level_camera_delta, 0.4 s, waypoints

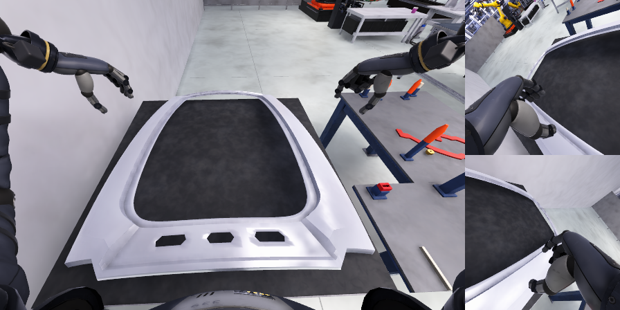R 321 258 407, -5 100 7, -57 -9 81, 41, tips 15 8 124, 14 85 125, 7 43 74, -10 40 66, -22 39 59. L -319 258 410, 5 100 7, -57 9 -82, 62, tips 15 -9 125, 21 -86 126, 4 -85 125, -12 -86 122, -28 -88 109. Base. Head 0 50. Camera 746, 0 77 64, 100 0 0

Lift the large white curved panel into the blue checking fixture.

R500500500500500500509t500492501i502510501m499501518r500498511l501499504 L500500500500500500501t500500500i500500500m500499500r500500500l500500500 B500500500
